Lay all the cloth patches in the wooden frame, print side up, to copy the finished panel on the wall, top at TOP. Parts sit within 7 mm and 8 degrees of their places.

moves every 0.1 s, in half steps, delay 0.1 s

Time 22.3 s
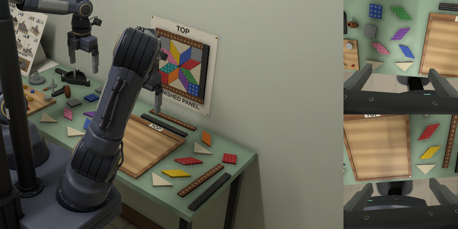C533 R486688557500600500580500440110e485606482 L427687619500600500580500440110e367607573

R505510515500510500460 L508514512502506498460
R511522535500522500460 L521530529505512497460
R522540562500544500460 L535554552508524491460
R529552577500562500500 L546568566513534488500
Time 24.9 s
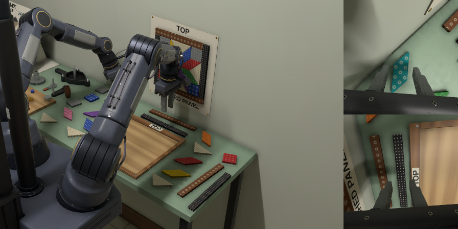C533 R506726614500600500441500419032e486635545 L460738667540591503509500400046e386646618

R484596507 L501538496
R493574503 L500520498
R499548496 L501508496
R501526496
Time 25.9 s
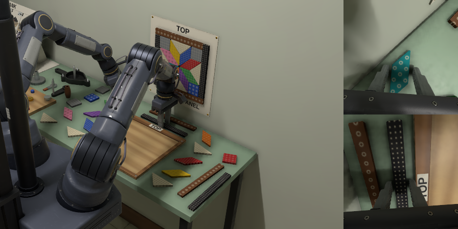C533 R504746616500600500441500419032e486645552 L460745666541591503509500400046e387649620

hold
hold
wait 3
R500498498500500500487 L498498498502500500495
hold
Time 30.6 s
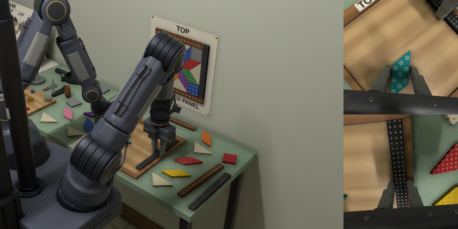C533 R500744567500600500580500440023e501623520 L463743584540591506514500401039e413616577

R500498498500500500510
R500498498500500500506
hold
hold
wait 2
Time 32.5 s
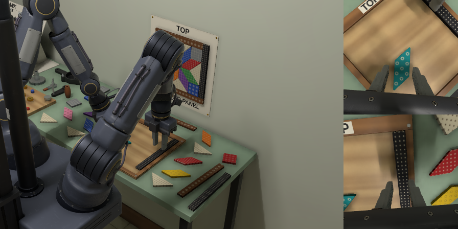C533 R501738572501600502580500440029e500621518 L459737585537593503508500400052e404613578

R526490615515500487500 L413494519500536522500
R528498626517500487500 L404500522501540525500
R530498626519500487500 L404500520503540525500
R530498624519500487500e494548562 L405500518507540526500
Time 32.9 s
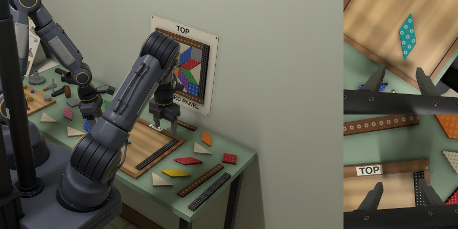C533 R506736596509599512580500440069e498626528 L442736589522597496483500401059e388613585

R531498622517500485500e492552562 L407500518507540526500
R526502613517500487500 L413504517508536522500
R523506600516500489500 L424508515509532518500
R518512575512500492500 L441512511507522514500
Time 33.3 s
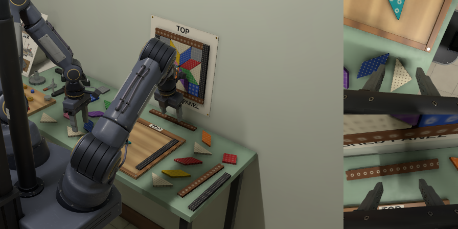C533 R512737621518596523580500439069e496636540 L423737593505600497457500410059e380612585

R513514547 L464512507505510507500
R507510524 L481510502501504504500
R503502507502498498500
hold
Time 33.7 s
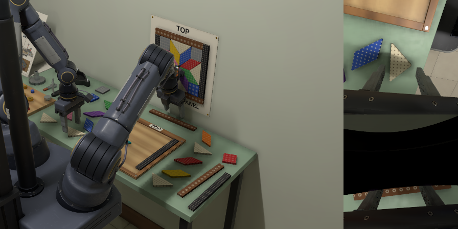C533 R515739630520594526580500439069e495644547 L416739594500600500450500414059e379612585

hold
hold
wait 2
R501498496
hold
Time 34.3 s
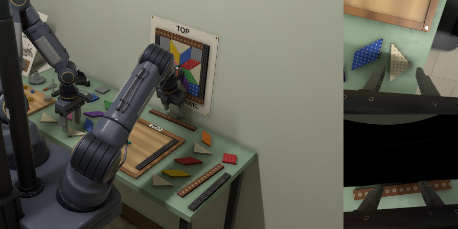C533 R515739630521594527580500440069e495643547 L416739594500600500450500414059e379612585

hold
hold
R498514500 L500518498
R496530499500502500500 L501534496
R498532498 L501534496500498500500
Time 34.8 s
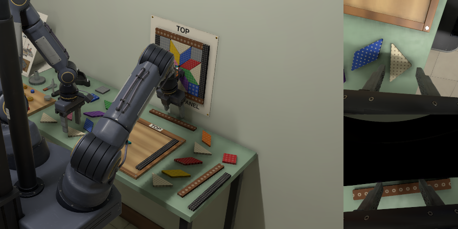C533 R515740630521594527580500440069e495644547 L416740595500600500450500414059e380613586

R498520498 L500522498
R499508496 L498508498
R495504493 L498502498502500500484
R491504486
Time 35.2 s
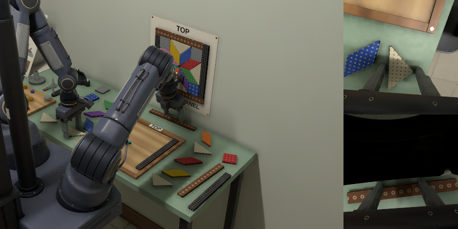C533 R514744630521594527580500439069e495646548 L417746594500600500450500413059e386615589

R484504476
R479504471
R478504469
R479504471
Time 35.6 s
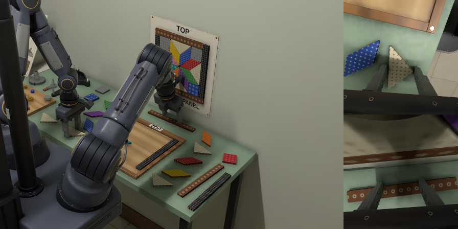C533 R512744627521594528580500439069e493643547 L416746594500600500450500413047e386615589

R481504472
R487504481 L500500498500500500495
hold
R497504495
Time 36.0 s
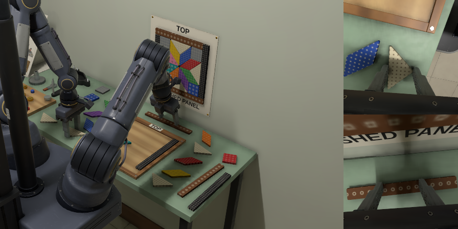C533 R509744622521594528580500440069e492639546 L416746594500600500450500413047e386615589

hold
R497502495 L500496498
R499486496 L502482498500498500500
R499472496498506502467 L509466498500494500500
R500472498497526505500 L525460497500476498500
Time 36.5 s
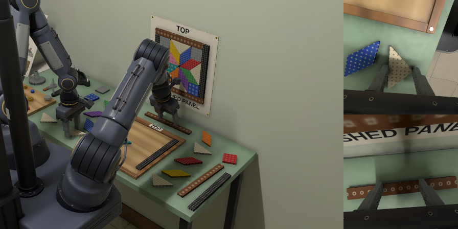C533 R509744622521594527580500439069e492639545 L417745594500600500451500413047e385614588

R501486496492548509500 L545462497500456498500
R503490495489570512500 L566466497500434500500
R504482493491584516500 L580468496500422500500
R504472493492592519500 L587478493500414500500
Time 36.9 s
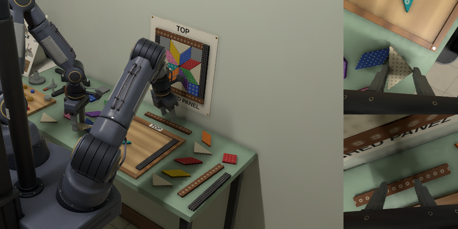C533 R509740621522596516557500418045e488639547 L425737594500600500478500402047e385612584

R504464493494592519500 L587492493500414500500
R502462492498594520500 L591506494500412500500
R502462490502590521500e516508499 L587516495500414500500
R504464491504586519500 L583520494500418498500
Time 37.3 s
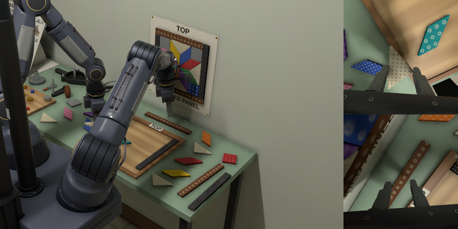C533 R510733620513599500495500400036e486643551 L443735593499600500538500407047e399613581

R504468493507574516500 L571520494500430498500
R501476496506550509500 L550518496500452498500
R501484496503528507500 L533516498500474498500
L515510499
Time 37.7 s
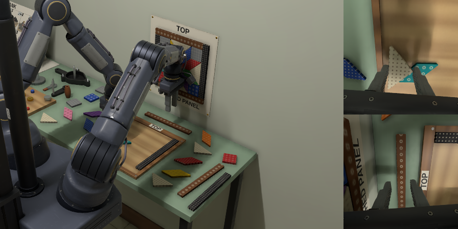C533 R510727619501600500446500416036e489641548 L458739592499600500577500437047e414617577

R500496498500502500500 L504504499500498500500
hold
hold
R489542504 L498502500
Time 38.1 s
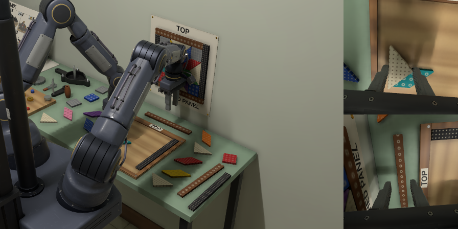C533 R510726619500600500442500419036e489641548 L460740592500600500580500440047e416619577

R480582508 L498508500
R482594507 L496514497
R493570503 L495514493
R498546500
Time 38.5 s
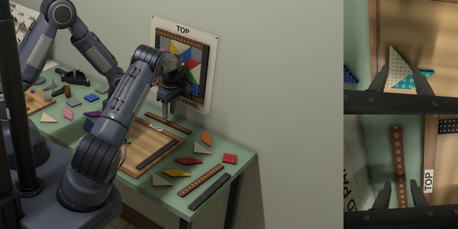C533 R508739620500600499442499418036e489647552 L460742593500600500580500440047e417619578

R498526498 L499502496500500498510
L498498500500500498505
hold
hold
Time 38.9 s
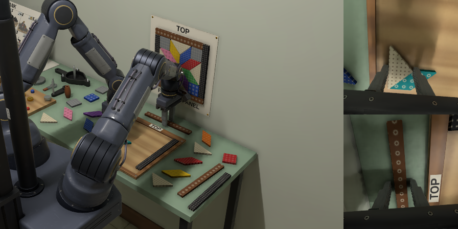C533 R508746620500600500442500418036e489650554 L460743592500600500580500440052e417620578

L500500498
hold
R498500500500500500483
hold
hold
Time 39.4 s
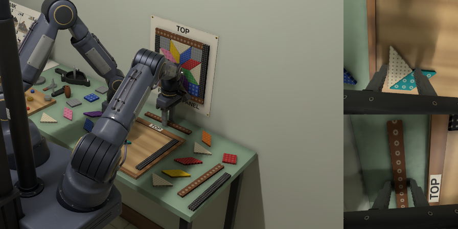C533 R508746620500600500442500418036e489650554 L460743592500600500580500440052e418620578

R500498498
hold
hold
hold
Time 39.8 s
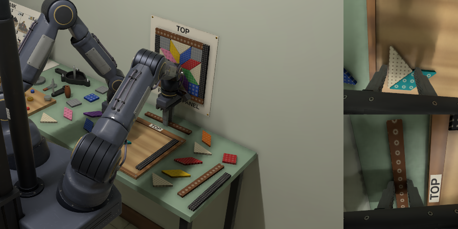C533 R508746620500600500442500418023e489650554 L460743592500600500580500440052e418620578

R498498498500500500495
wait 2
R498480498 L498482502
R496464497 L492464511500500500509
R489456492 L481460533
R481462484 L467470561502502500500
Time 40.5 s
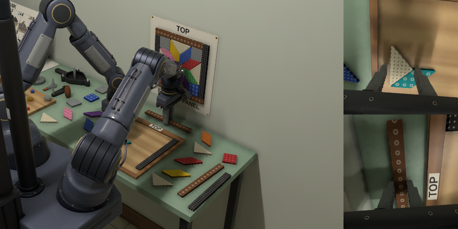C533 R508743620500600500442500418023e489648553 L459740593500600500580500440052e415618578

R475466481 L453484591500504500500
R472466476500502500500 L444492609500504502500
R469474473 L440498618500504500500
R467486473500502500500 L440500617502504500500
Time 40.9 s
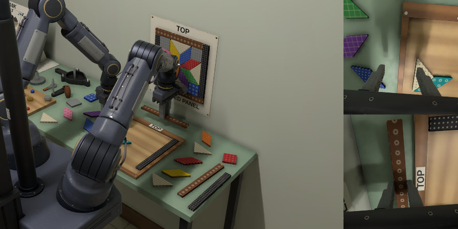C533 R503735617500600500442500419023e486640549 L451736610500600500579500438061e406618585

R467496473500502500500 L437500620502504500500
R469504473 L440498618500504500500
R469512473500502500500 L440498617500506500500
R471516474 L441500613
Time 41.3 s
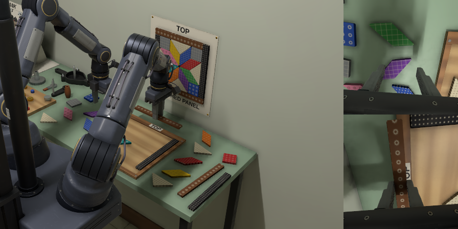C533 R497734612500600500441500419023e483634546 L438736635500600500577500436061e398622596

R473518474500502500500 L444504607502504500500
R474520476 L451508594502504500500
R481520482 L464512570
R488516487 L476512546
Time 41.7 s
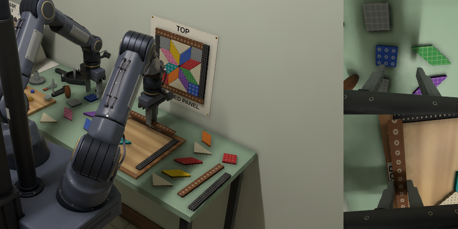C533 R491738607500600500440500420023e481632545 L427737657500600500575500433061e393629605

R493508493 L492508521
hold
hold
hold
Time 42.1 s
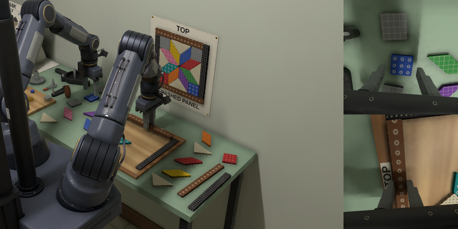C533 R489741606500600500440500420023e480632545 L424739663500600500574500433061e392633609

hold
hold
L501496496
hold
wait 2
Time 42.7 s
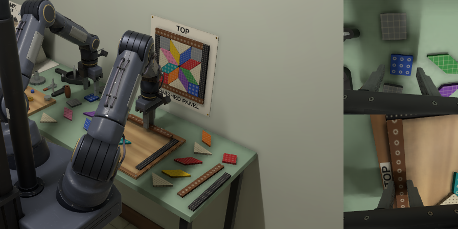C533 R489741606500600500440500420023e480632545 L424739663500600500574500433061e392633608

R500504498 L501518496
R498508498 L501536494
R501512496 L501536494
R503510495 L501520496
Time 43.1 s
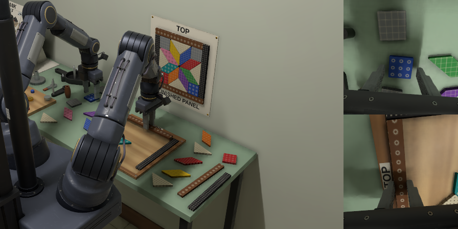C533 R489742606500600500440500420023e480633546 L424744663500600500574500433061e393635610

L500508498
R502502498 L500502498500500500483
R502504500 L500498498
R502506500
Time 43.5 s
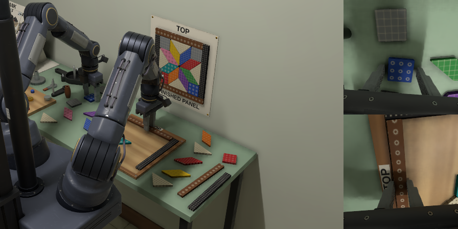C533 R490743605500600500440500420023e480633546 L424746663500600500574500433061e394636611

R502504500
R502502498500500500510
R500500498500500500506
hold
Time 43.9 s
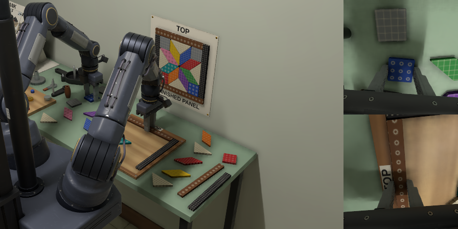C533 R490744606500600500440500420025e481634547 L424746663500600500574500433048e394636611

hold
hold
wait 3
R501482494e510494492 L501480494
R506464489500496500507 L505464485
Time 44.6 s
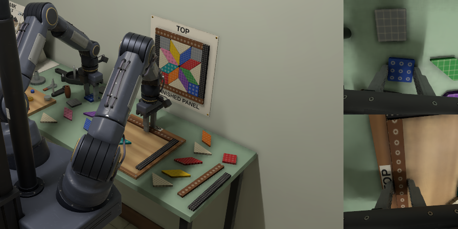C533 R490744606500600500440500420029e481634547 L424746663500600500574500433048e394636611

R520456469500486500500 L518456461
R533464449500474500500 L531462435
R549476430500462500500 L547462407500498500500
R557490418500454500500 L554466391
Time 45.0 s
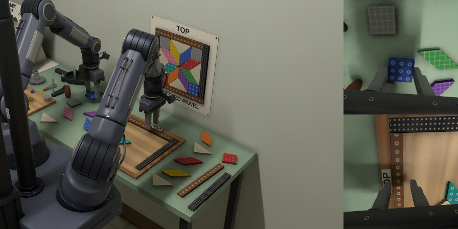C533 R493737600500600500448500415036e484629540 L427739656500600500574500433048e393629605

R564496407500450500500 L561476380500496502500
R564498407500450502500 L562488376
R563498409500450502500 L561494378498498500500
R563498409500448500500 L559498377498498500500
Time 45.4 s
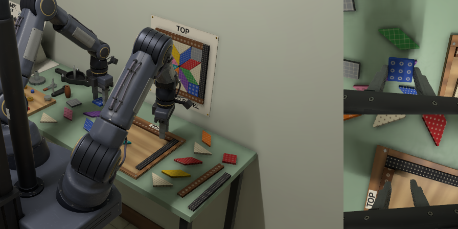C533 R504736585500600500474500403036e494623527 L438734636499600501576501435048e398621594

R561494410500450500500 L558498381498496500500
R561488408498450500500 L561500378
R561484410500450500500 L558500381500498500500
R561480408500448500500 L559500379500498500500
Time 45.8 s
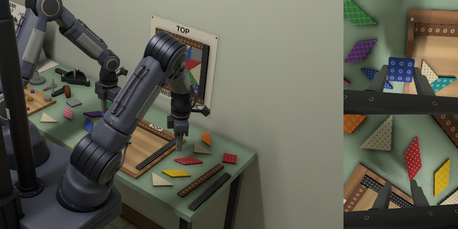C533 R519735565500600500515500401036e502620512 L452734608499600500577500436048e405617584

R563478409500450500500 L559498379500496498500
R561478410498450498500 L559502379
R561478410498450498500 L559510379498498500500
R560480412500450500500 L558516381498498500500
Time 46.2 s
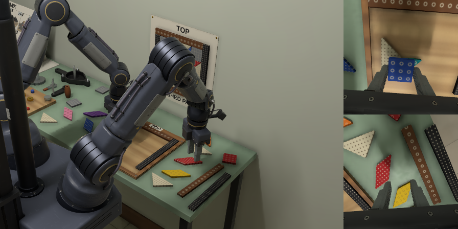C533 R532731546500600500549500413036e506617496 L464734583500600501579501438048e415615572

R557480420500454500500 L552520392
R547482426498458500500 L546520403500498500500
R533486447498472500500 L532518431
R523490466500484500500 L522516451
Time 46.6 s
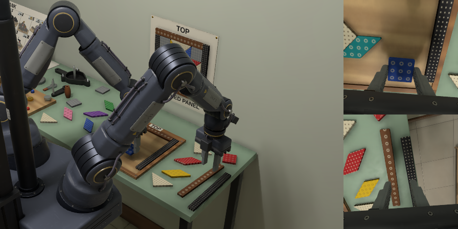C533 R544727529500600500574500433036e506616485 L476738561499600500579501439048e426619559

R509494484 L511508478498500498500
L502502492
hold
R498498500
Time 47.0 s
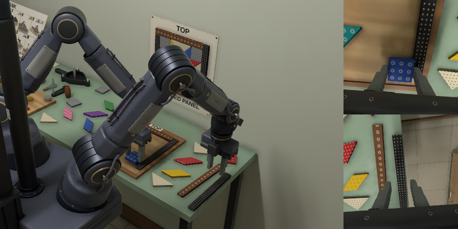C533 R547726525499600500579501438036e505616482 L479740555500600500580500440048e430621556

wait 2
R498498502 L498498502
R496498501 L495500503
R496498501
hold
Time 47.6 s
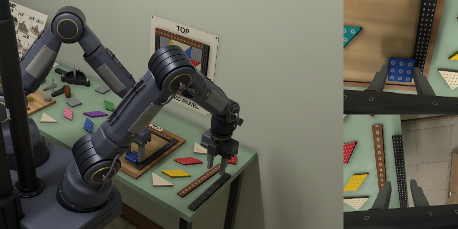C533 R547726525500600500579500438036e505616482 L479740555500600500580500440048e430621556

L498498500
hold
R493520495 L498500500
R485560485 L498506500
R482584480e538528514 L498512498
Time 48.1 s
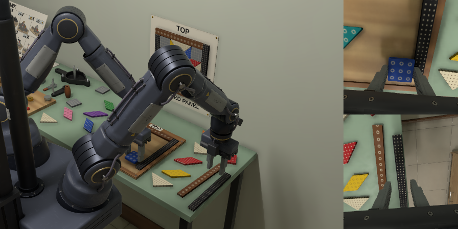C533 R547728525500600500579500438036e506616483 L479740555500600500580500440048e430621556

R488582487e541532518 L500514498
R495560497e535528519 L500510498
R498534500e522518515 L498506498
R498514500e509508506 L498500500500498498510
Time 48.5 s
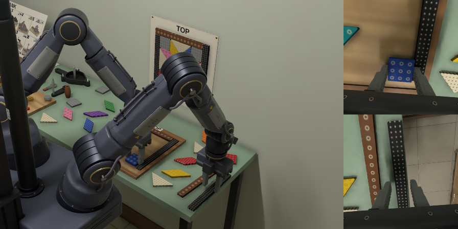C533 R545744522499600500579501438036e513622487 L479743555500600500580500440048e432622556

Re504504503 L498500498500500498506
L498498500500500500500
hold
hold
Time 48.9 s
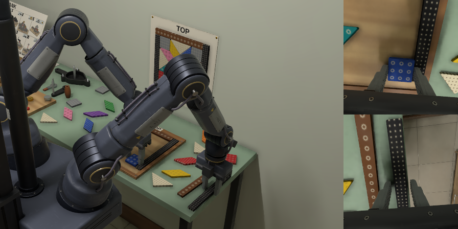C533 R545746522500600500579500438036e515623487 L479743555500600500580500440049e432622556

hold
R498498500500500498483
hold
hold
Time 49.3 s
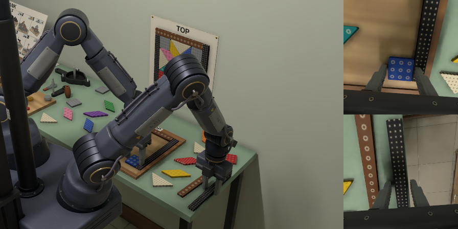C533 R545746522500600500579500438036e514623487 L479743555500600500580500440054e432622556

hold
hold
hold
R496498499500500500495
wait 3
R495480503 L495482503
R488464508 L490464510500500500507
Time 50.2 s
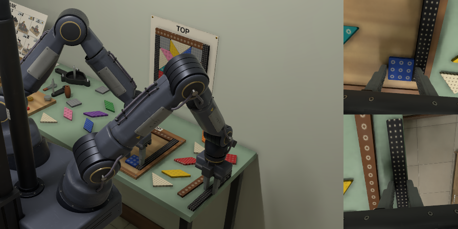C533 R544746522500600500579500438023e514623487 L479743555500600500580500440054e432622556

R467456524 L473460531500502500500
R443462542 L456470555500504500500
R420464564498498500500 L437484581500504500500
R404468575 L426494597500506500500
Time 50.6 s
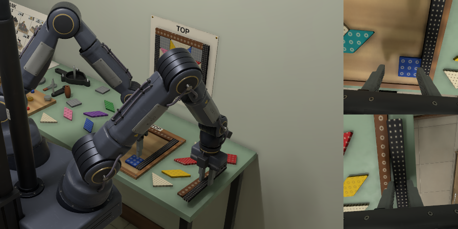C533 R540739525500600500579500438023e509619487 L476737559500600500579500439061e425618560

R396478579 L420498602500506500500
R394488581 L420498604500506500500
R394496581 L418500604502506500500
R396498581 L418500604502508500500
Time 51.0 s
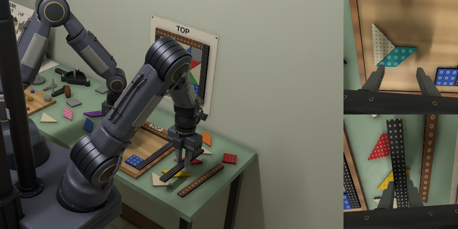C533 R518734543501600499579499439023e503615495 L459736581500600500576500436061e413614572

R396498581 L418498604500508500500
R394498583e480510569 L419498608500506500500
R394498581 L420500606500506500500
R396498581502498502500 L420500604502506500500
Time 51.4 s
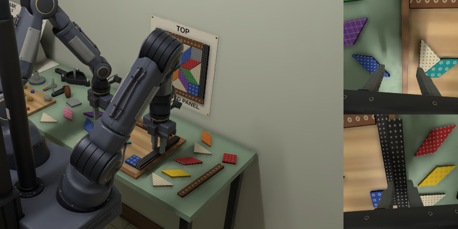C533 R500734557501600499579499439023e498616508 L445736600500600500573499432061e400614583

R396500581 L420498602502506500500
R396504579 L420498602502506500500
R394510581 L420498604500506500500
R396516579 L420500602500506500500
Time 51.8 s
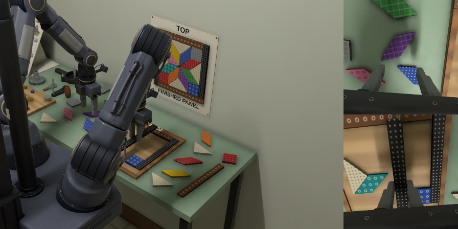C533 R476734576500600499580500439023e491619524 L426736625501600500570500429061e389617591

R406520571 L428504594502506502500
R418520563 L436508583502506502500
R440518547 L455510560502504500500
R461516531 L470512539
